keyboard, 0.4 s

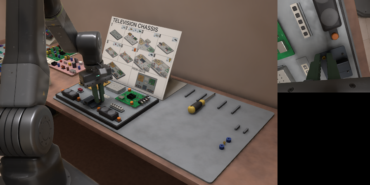R -191 605 1014, 0 100 0, -84 0 -54, 11. Base. Camera 1355, -4 50 86, 100 7 0

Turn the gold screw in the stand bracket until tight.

> r7 q12 x1
